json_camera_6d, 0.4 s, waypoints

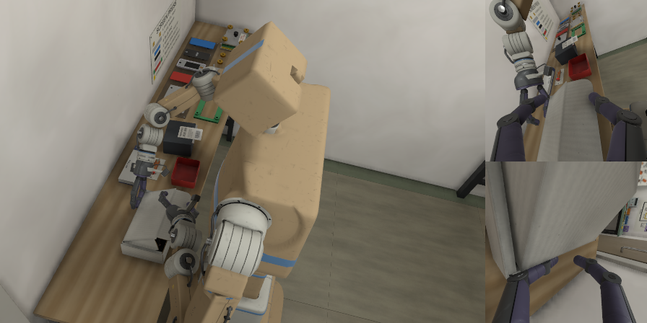R -355 142 1357, -21 98 -1, -4 -2 -100, 24, tips 0 -21 146, 0 20 146. L -206 121 1283, -25 -35 90, 81 44 39, 68, tips 0 44 146, 0 -40 146. Base. Camera 1242, 13 -64 -76
{"right": {"position": [-0.355, 0.142, 1.357], "rotation": [0.977, 0.207, -0.044, -0.041, -0.017, -0.999], "gripper": 0.024, "thumb": [0.000, -0.021, 0.146], "index": [0.000, 0.020, 0.146]}, "left": {"position": [-0.206, 0.121, 1.283], "rotation": [0.537, -0.824, -0.178, 0.807, 0.441, 0.394], "gripper": 0.068, "thumb": [0.000, 0.044, 0.146], "index": [0.000, -0.040, 0.146]}, "base": [0.000, 0.000, 0.000]}

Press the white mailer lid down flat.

{"right": {"position": [-0.354, 0.143, 1.357], "rotation": [0.977, 0.207, -0.047, -0.044, -0.017, -0.999], "gripper": 0.024, "thumb": [0.000, -0.021, 0.146], "index": [0.000, 0.020, 0.146]}, "left": {"position": [-0.220, 0.133, 1.300], "rotation": [0.614, -0.772, -0.166, 0.737, 0.485, 0.471], "gripper": 0.053, "thumb": [0.000, 0.037, 0.146], "index": [0.000, -0.041, 0.146]}, "base": [0.000, 0.000, 0.000]}
